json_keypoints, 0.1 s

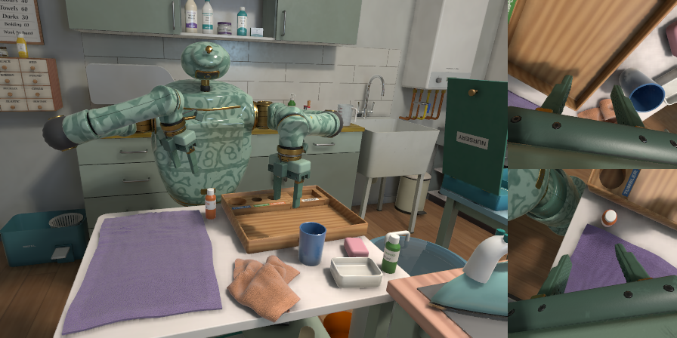R 384 -109 182, -18 24 -96, 81 59 -1, 66. L 578 142 131, 1 0 -100, 91 42 1, 59. Base. Camera 1315 -214 495, -89 31 -32, 32 95 4
{"right": {"points": [405.5, -137.3, 296.6, 349.2, -134.4, 182.3, 419.0, -83.7, 181.7]}, "left": {"points": [577.0, 141.6, 251.3, 613.8, 158.2, 131.6, 542.1, 125.1, 131.0]}, "base": [0.0, 0.0, 0.000]}

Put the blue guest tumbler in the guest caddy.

{"right": {"points": [405.9, -137.1, 296.5, 349.6, -134.3, 182.1, 419.4, -83.6, 181.5]}, "left": {"points": [578.7, 142.2, 250.8, 614.7, 158.7, 130.8, 542.9, 125.6, 130.8]}, "base": [0.0, -0.1, 0.000]}
